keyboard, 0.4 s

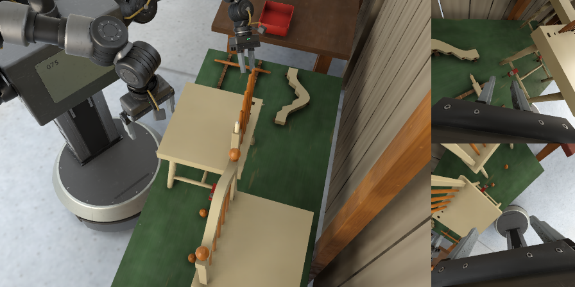R -155 841 565, 0 100 0, -75 0 -66, 110. L 128 1147 1005, 15 70 -70, -80 -33 -50, 34. Base. Camera 1375, 1 86 51, 100 -1 0

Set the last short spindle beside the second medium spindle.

L> a1 f39 w64 i12 q10 j7
